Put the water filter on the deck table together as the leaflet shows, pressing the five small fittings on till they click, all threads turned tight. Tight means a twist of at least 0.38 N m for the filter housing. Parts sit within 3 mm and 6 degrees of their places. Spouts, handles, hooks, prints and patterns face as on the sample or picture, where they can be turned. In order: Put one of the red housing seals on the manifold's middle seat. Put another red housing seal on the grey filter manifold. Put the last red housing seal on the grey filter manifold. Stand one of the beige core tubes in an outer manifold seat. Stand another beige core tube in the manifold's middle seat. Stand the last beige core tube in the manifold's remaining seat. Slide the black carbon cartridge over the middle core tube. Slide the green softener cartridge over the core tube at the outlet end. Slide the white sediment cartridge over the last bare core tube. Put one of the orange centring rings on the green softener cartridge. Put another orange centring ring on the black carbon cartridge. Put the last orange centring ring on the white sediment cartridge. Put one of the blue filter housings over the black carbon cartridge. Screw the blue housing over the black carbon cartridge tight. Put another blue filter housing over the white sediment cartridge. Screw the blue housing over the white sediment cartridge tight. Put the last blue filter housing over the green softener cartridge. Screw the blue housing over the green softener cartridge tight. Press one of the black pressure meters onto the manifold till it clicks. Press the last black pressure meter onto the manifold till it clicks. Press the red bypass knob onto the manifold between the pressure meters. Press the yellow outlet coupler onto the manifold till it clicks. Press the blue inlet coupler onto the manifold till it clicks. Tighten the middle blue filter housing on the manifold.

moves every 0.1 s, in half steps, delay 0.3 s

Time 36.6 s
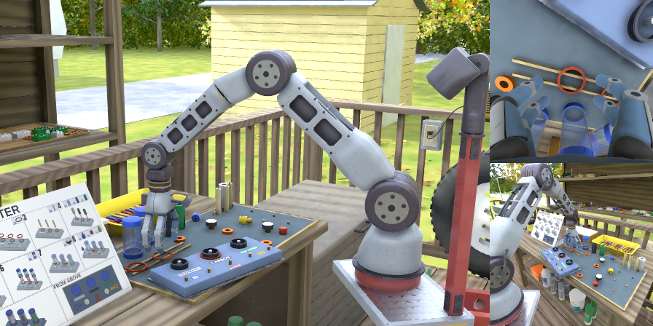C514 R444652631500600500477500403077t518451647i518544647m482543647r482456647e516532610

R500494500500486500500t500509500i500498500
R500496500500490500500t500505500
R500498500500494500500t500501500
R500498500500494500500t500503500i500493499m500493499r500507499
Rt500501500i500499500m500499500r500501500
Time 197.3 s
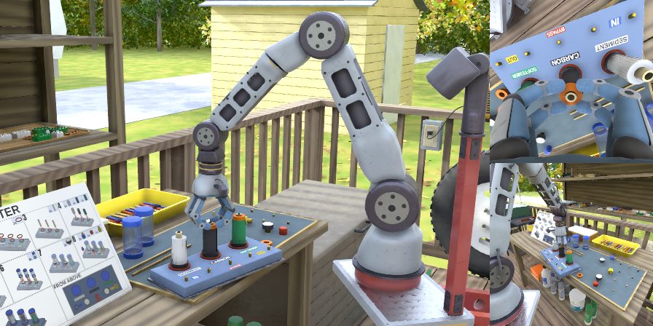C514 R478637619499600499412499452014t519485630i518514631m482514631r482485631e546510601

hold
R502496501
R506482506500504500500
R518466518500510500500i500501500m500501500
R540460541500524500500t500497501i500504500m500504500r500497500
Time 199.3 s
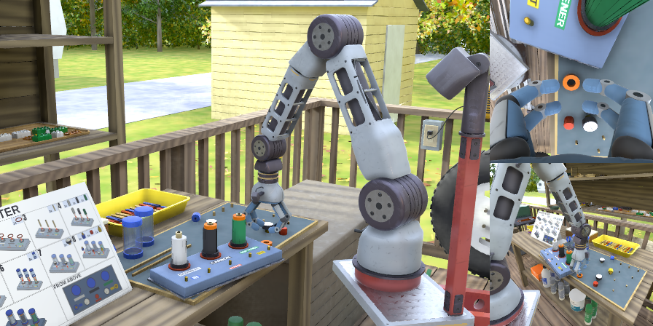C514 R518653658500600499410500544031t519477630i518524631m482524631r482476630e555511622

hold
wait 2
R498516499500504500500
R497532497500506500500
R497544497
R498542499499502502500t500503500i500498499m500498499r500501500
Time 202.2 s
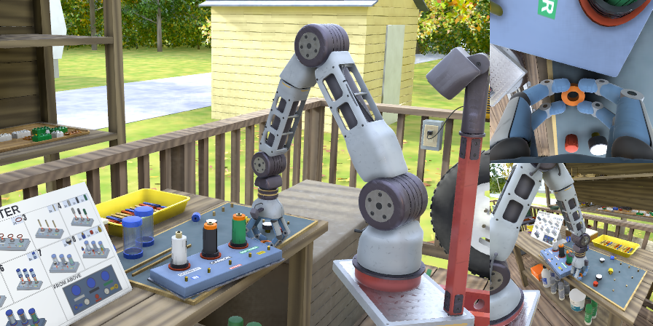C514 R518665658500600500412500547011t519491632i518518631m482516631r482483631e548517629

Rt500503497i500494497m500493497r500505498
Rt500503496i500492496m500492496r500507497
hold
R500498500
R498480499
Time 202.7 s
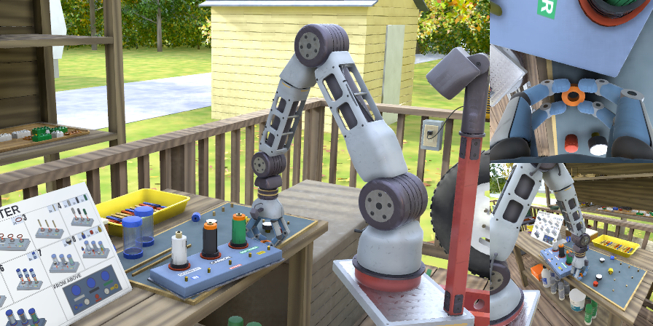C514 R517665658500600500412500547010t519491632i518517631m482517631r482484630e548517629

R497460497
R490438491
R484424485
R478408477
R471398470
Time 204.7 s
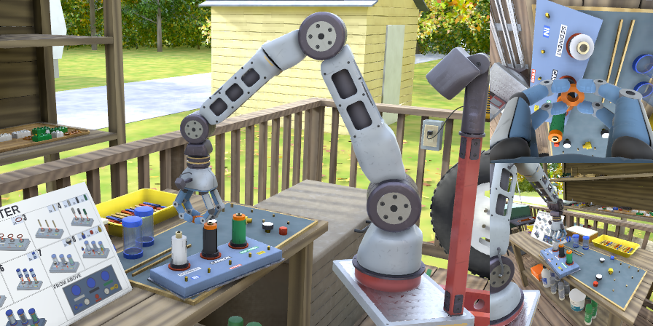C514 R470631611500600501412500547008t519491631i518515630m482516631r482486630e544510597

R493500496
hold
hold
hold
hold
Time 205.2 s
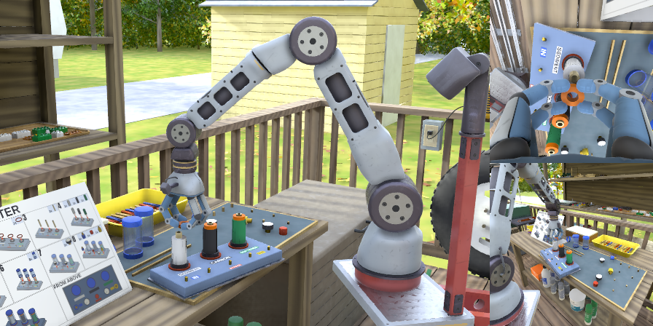C514 R463632605500600500412500547008t519491631i518515630m482516631r482486630e539513595

hold
R499502498
R496502493
R495502490
R495500490
R494502492
R492502491
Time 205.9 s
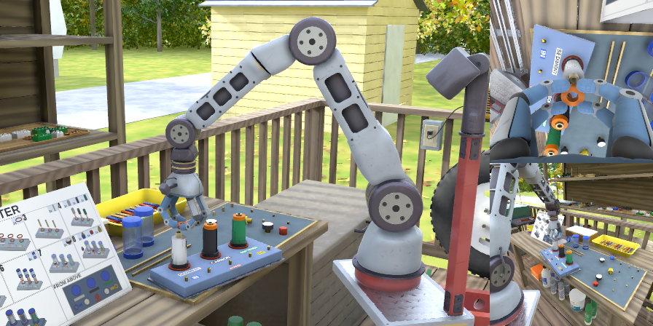C514 R463632604500600500412500547008t519491631i518515630m482516631r482486630e539513595

R493502489
R495500490
R494502492
R494504492
R496506493
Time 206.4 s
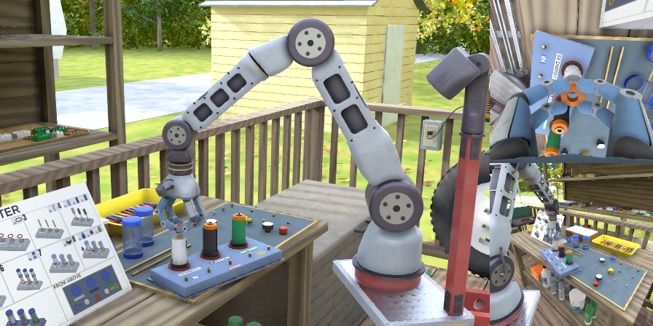C514 R461632601500600500412500547008t519491631i518515630m482516631r482486630e537514594

R497508495
R499510498
R500510500
R500500500
hold
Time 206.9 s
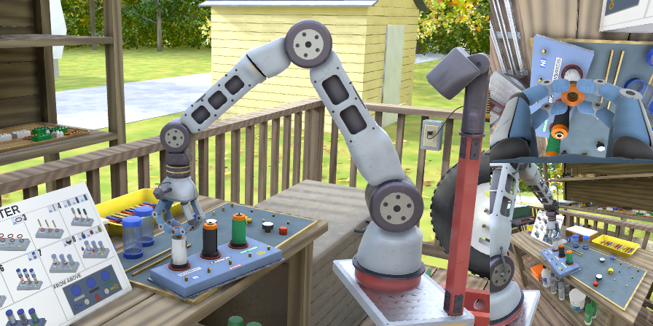C514 R460634600500600500412500547008t519491631i518515630m482516631r482486630e536514593

hold
hold
hold
hold
hold
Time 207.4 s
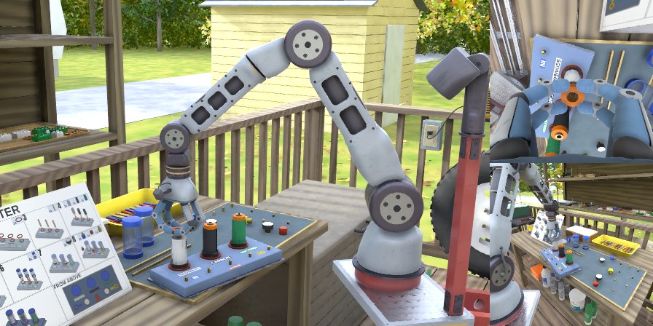C514 R460634600500600500412500547008t519491631i518515630m482516631r482486630e536514593

R500498500
R502496501
hold
R500498500
R500502500
R500506500
R500508500
R500508500
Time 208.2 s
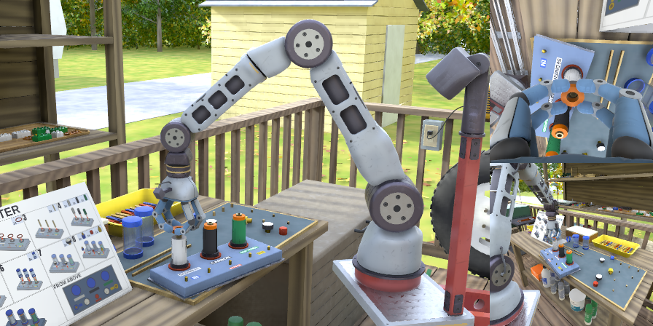C514 R460633600500600500412500547008t519491631i518515630m482516631r482486630e536514593

R500500500
hold
Ri500496499r500505497
hold
hold
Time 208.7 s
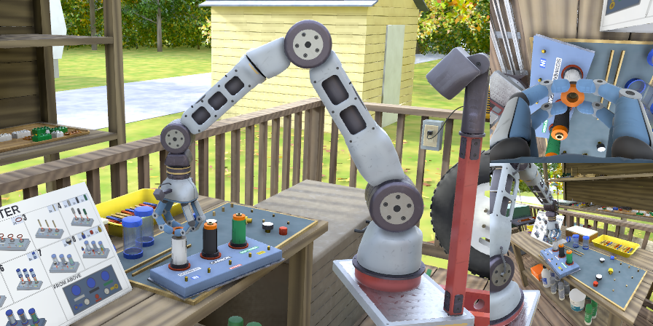C514 R460634600500600500412500547008t519491630i518514629m482516631r482486630e536514593

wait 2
R500498500
R500496500i500497499
Rm500494497r500504497
hold
R500504500
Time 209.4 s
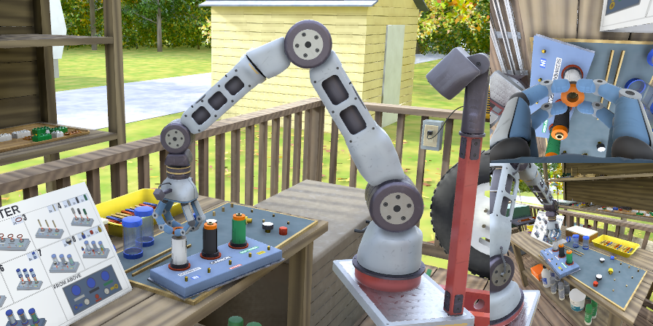C514 R460634600500600500412500547008t519491630i518515630m482516631r482486630e536514593

R500506500
R500508500
R500500500i500496498r500505498
Rm500493497
hold
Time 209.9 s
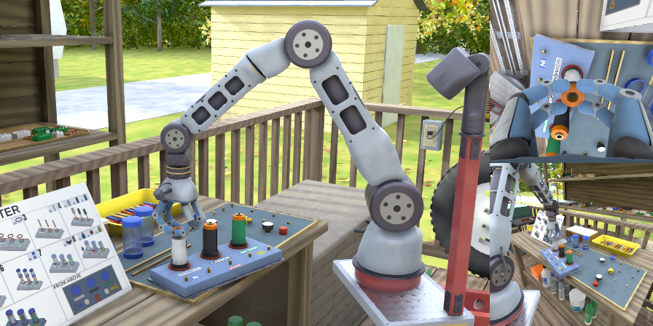C514 R460634600500600500412500547008t519491630i518515630m482516631r482486629e536514593

hold
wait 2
R500492500
R503486503
R506488514
R511496524
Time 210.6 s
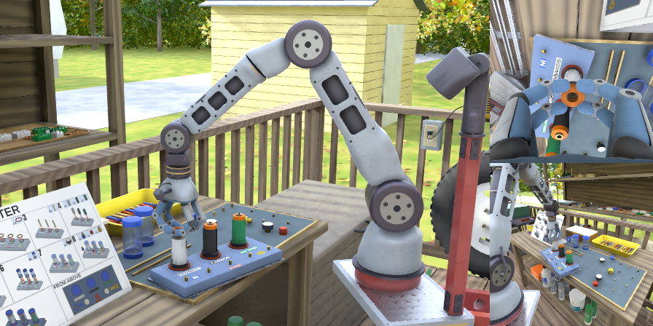C514 R460634600500600500412500547008t519491630i518515630m482516630r482486630e536514593

R513500525
R510500522
R507500512
R503500505
hold
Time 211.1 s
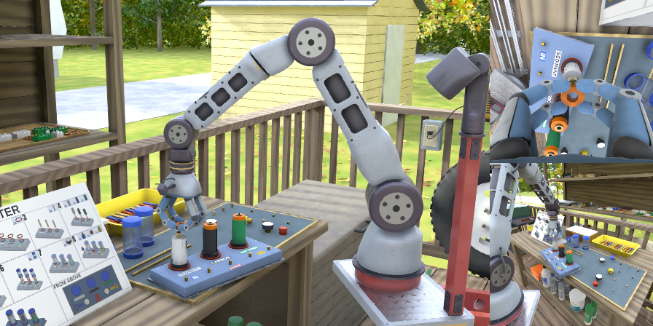C514 R462632604500600500412500547008t519491630i518515630m482516631r482486630e538513594

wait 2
R499500498
R495500494
R494502492
R495502490
R495502490
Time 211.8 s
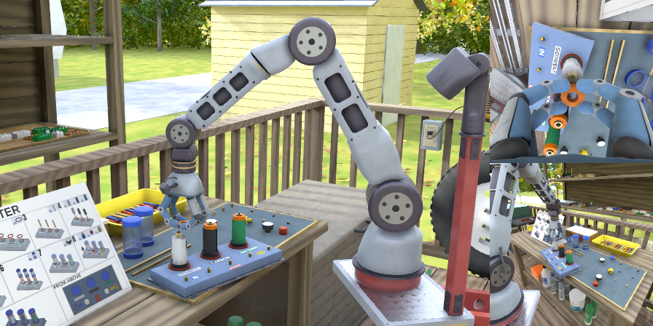C514 R463632605500600500412500547008t519491630i518515630m482516630r482486630e539513595

R495502490498500499500
R494502492
R494500492
R494502492
R496504493
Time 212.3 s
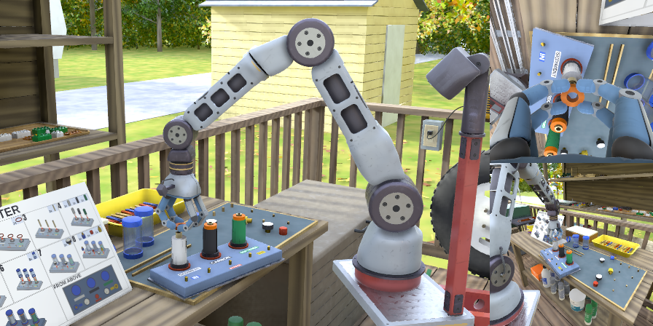C514 R461632603500600500412500548008t519491630i518515630m482516630r482486630e537514594

R497506495
R499508498
R498510499
R500510500
R500500500
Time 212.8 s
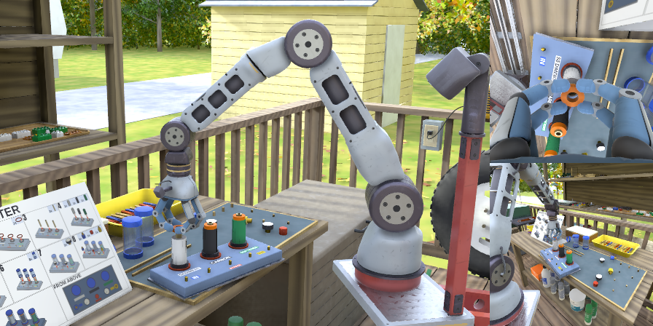C514 R460633601500600499412500548008t519491630i518515630m482516630r482486630e536514594

hold
hold
hold
hold
hold
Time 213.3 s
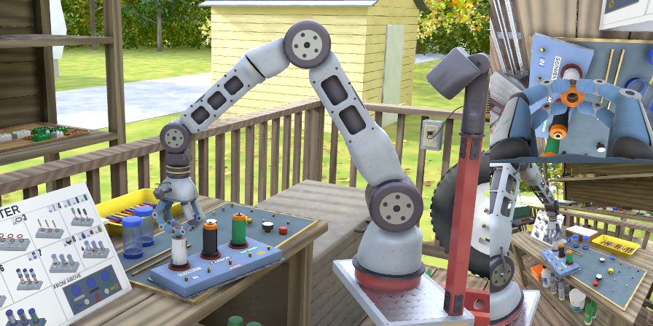C514 R460634601500600499412500548007t519491630i518514629m482516631r482486630e536515594

hold
R500496500
Ri500498500m500494498
R500496500t499503498i500499500m500495498r500504498
hold
R500502500r500503498
R500508500t500503498
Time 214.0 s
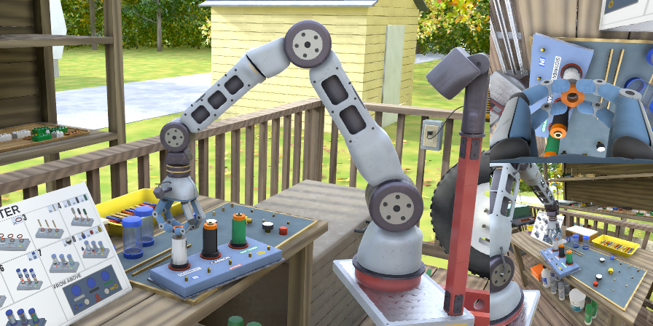C514 R460634601500600499412500547007t519491630i518514630m482516631r482486630e536514594

R500508500
R500500500
Rt500504498i500498499m500493497
hold
hold
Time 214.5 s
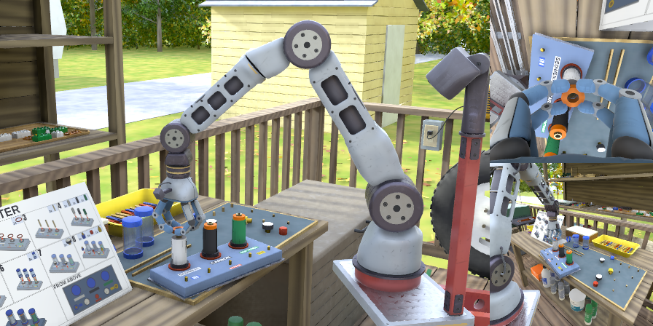C514 R460634601500600499412500547008t518491630i518515630m482517631r482486629e535515594

hold
hold
Rt500503498i500499500m500494497r500503499
R500498500
R500496500
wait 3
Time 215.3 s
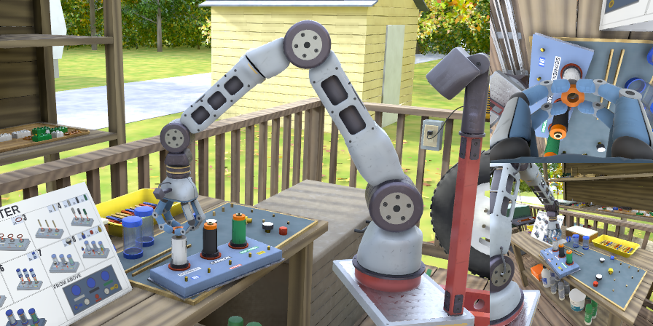C514 R460634601500600499412500547008t519491630i518514630m482517631r482486629e536515594

R500504500
R500508500
R500510500
R500500500i500498500m500493497
hold
Rt500504498r500504498
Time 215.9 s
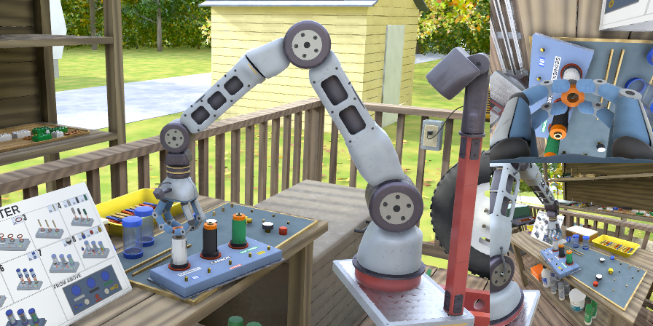C514 R460634601500600499412500547008t519491630i518515630m482517631r482486629e535515594

hold
Ri500498499
hold
Rt500503498m500494497r500503498
R502496501i500499500r500503499
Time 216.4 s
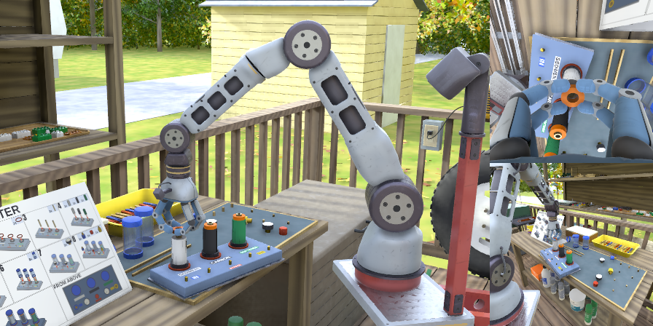C514 R460634601500600499412500547007t519491630i518514630m482517631r482486630e535515594

R502488501
R506486508
R509492517
R513498521
R511500520
R507500512
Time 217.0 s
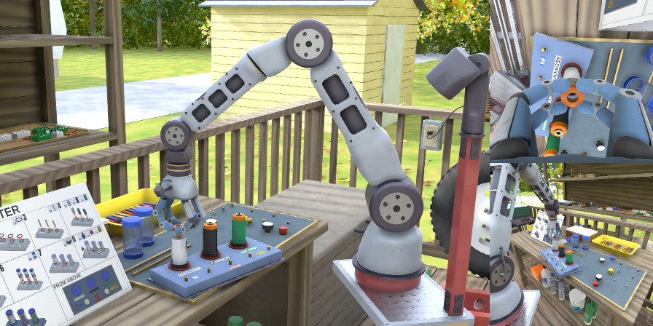C514 R460633601500600499412500547007t519491630i518514630m482516631r482486630e537514594

hold
hold
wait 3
R499502498
R496502493
R495502490
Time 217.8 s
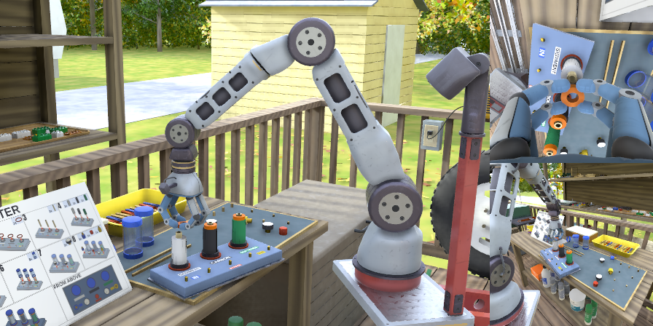C514 R463632605500600499412500547007t519491630i518514630m482516631r482486630e538513595

R495500490
R495500490
R495502490
R495502490
R497502491
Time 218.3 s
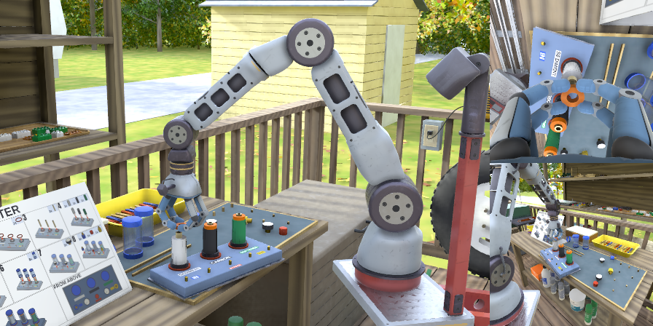C514 R462632603500600499412500547007t519491630i518515630m482516631r482486630e538514595

R496502493
R495506494
R497508497
R501510498
R500510500
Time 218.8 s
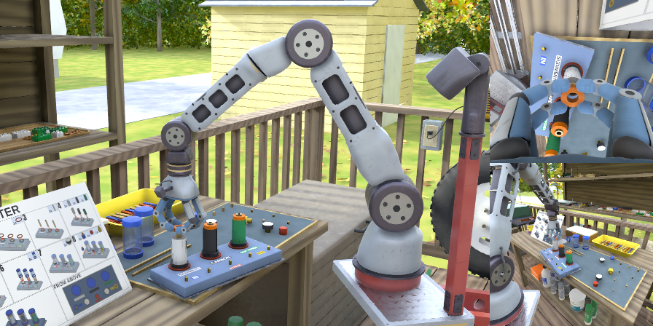C514 R460633601500600499412500548007t519491630i518515630m482516631r482486630e536514594

R500500500
Ri500498500m500494497r500504498
Rm500494497
hold
hold
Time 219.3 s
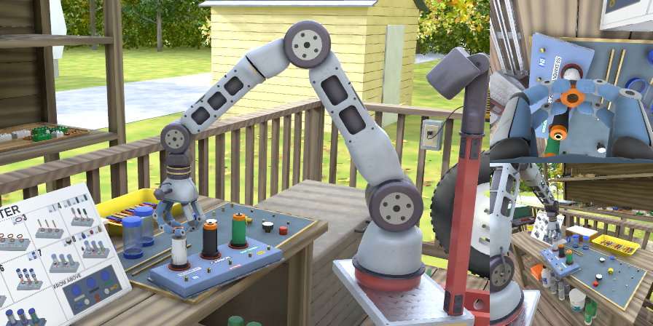C514 R460634601500600499412500548007t519492630i518514630m482516630r482486630e536515594

hold
Rt499502500i500499500
R500498500
R500496500t500502499
R500496500
hold
R500502500
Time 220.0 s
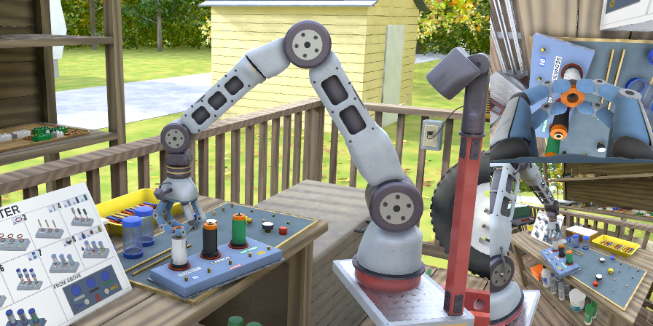C514 R460634601500600499412500547007t518492631i518514630m482516631r482486630e536515593

R500506500
R500508500
R500508500
R500500500i500498500
Rm500494498r500505497
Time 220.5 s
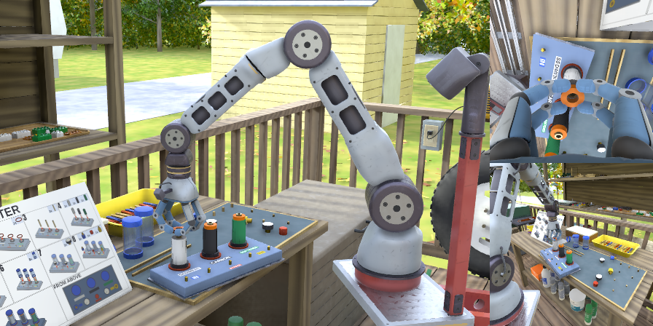C514 R460634601500600499412500547006t519492631i518514630m482516630r482485630e536515593

hold
hold
hold
hold
R500500500i500499500m500495498r500504498
